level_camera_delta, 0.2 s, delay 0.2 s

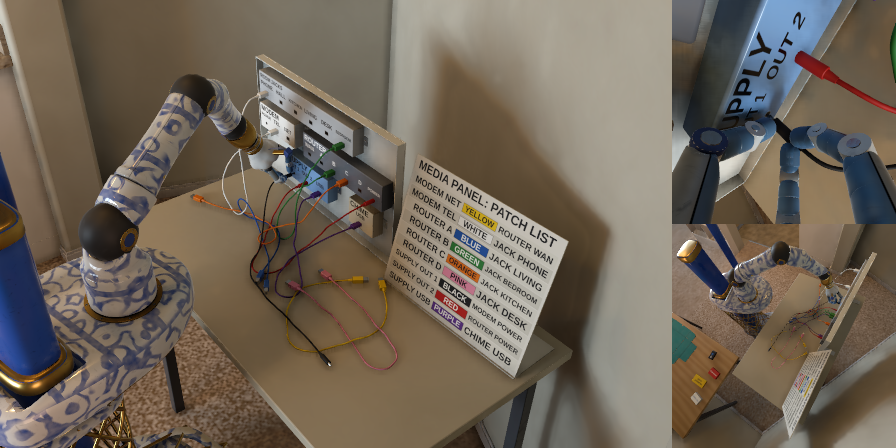R -143 1157 1772, 48 81 35, -66 59 -47, 14, tips 0 -17 147, 7 11 143, -9 12 144. Base. Camera 2030, 0 60 80, 100 0 0

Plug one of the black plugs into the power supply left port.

R505502500501501499486i487487490m511489494 B500500500
